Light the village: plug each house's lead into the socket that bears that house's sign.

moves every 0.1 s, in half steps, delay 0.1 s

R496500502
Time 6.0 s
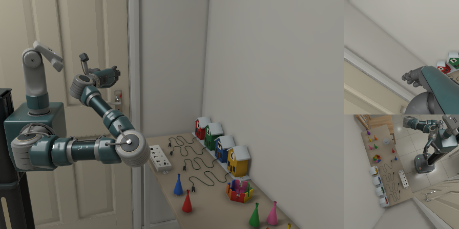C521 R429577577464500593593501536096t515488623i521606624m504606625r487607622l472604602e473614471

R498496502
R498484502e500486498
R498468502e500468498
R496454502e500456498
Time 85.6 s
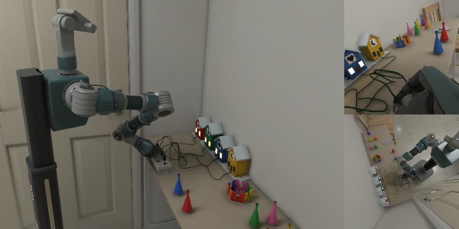C521 R491689610571559539551495414000t516537624i519558626m506545563r490543556l478542551e492614578

R494514504488500494500t505534483i504466481
R496520504488500492500t506534482
R496524504t506535481i506465479
R496520502
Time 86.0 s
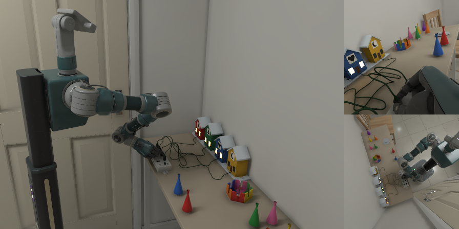C521 R491692611574558534550487415000t517539624i517559626m506545563r490543556l478542551e489617581

Rt504533482
Rt502531484
hold
R496510502t501527487i506467483
R498506502t500512496i502485495
R498500500t500499500i500501500
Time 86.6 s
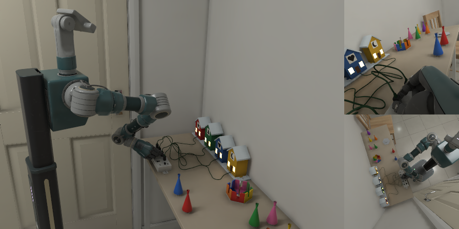C521 R491692611574558534550487415000t519539623i516560626m506545563r490543556l478542551e489618581

R498498500t500499500
Rt500499500i500501500
Rt500498500i500501500
Rt500496500i500503500
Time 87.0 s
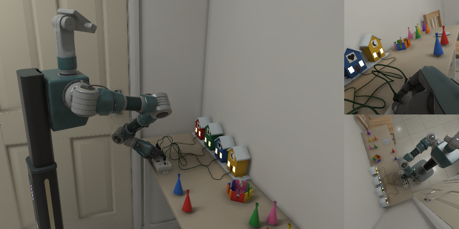C521 R491692611573559535551487415002t519537623i516563627m506545563r490543556l478542551e489617581

Ri500503499
Rt499498500i499500499m500500502r500499501l500499501e498494504
R488490494t498496500i499501499m500499505r500499502l500500503e496482512
R474478489t497495501r500498506l500499504e493474520
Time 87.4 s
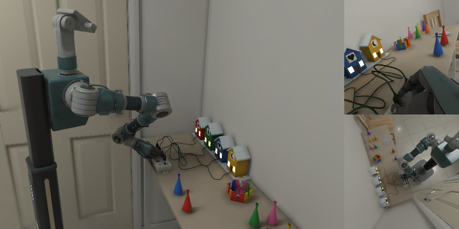C521 R490692610573559535551487415007t518533623i516565625m506545565r490542557l478542552e489616582

R457460479502500508500t498493501i500503500m500497505r500499504l501498506e500456514
R447442468505502518500i500501500m500498505r500497504e510446500
R447428462505504524500t499494500i499504500r500498504l500500502e523438481
R451424464507504526500t499498500i499501500l500500502e525442471
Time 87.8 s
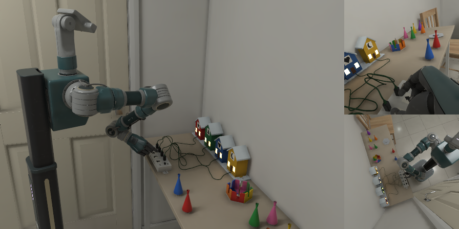C521 R480681604567565536551495414014t515526624i515568625m506542571r490539563l478540558e491605582

R465434473507502522500t500495500i500504500m500501502e519440477
R480448485505502516500i500503500r500501501
R490470494t500497500m500501502r500501501l501499501e500454498
Rr500501501e498474504
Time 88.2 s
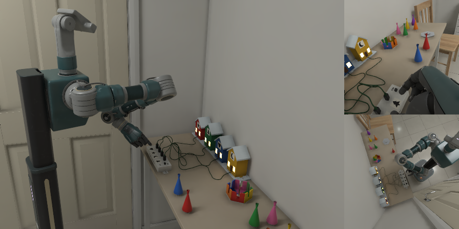C521 R475670600559572538550504414021t515522624i515572625m506543573r490540565l478539559e493594578

R498498502500500500500
hold
hold
hold
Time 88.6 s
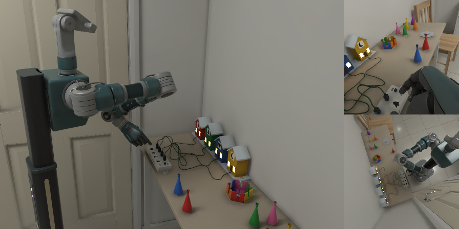C521 R475670600558572538550504414022t515521624i515572625m506543574r490540566l479539560e493593579

hold
hold
hold
hold
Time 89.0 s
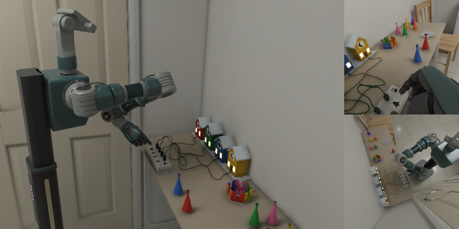C521 R475670600558572538550504414022t515521624i515572625m506543574r490540566l479539560e493593579

hold
hold
hold
hold
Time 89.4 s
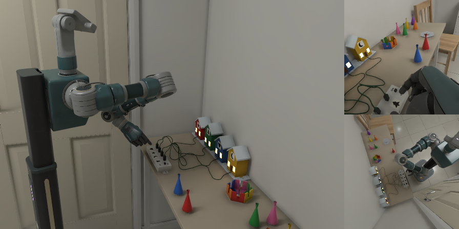C521 R475670600558572538550504414022t515521624i515572625m506543574r490540566l479539560e493593579

done
